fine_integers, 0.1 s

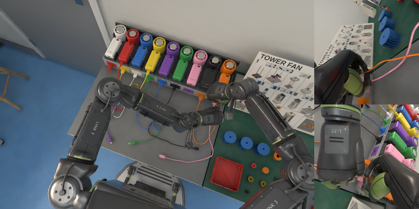R 550 -150 96, 10 -30 -95, 13 95 -29, 0, tips 18 38 107, 20 52 109, 7 45 64, -11 43 57, -22 42 52. L 499 -161 58, 56 -14 -82, -22 92 -31, 0, tips 18 -38 106, 20 -51 108, 7 -44 69, -10 -40 61, -21 -39 56. Base. Camera 176 1 951, 30 10 -95, 35 -94 1
54977,-14957,9609,1735,29841,-4584,0,1821,3842,10652,2044,5200,10880,661,4503,6369,-1060,4286,5664,-2204,4187,5177,49869,-16133,5825,-4086,25249,-3269,0,1823,-3818,10615,1958,-5145,10777,656,-4356,6901,-985,-4043,6141,-2069,-3932,5562,0,0,0

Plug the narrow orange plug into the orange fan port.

52589,-14251,11204,1745,29831,-4590,53,1767,4092,10452,1981,5002,10582,661,4403,6763,-1009,4134,5908,-2108,4038,5469,47432,-15396,7315,-4090,25254,-3249,0,1867,-4677,10142,2098,-4241,10218,656,-4356,6603,-999,-4050,5966,-2072,-3932,5362,-5,-4,-1
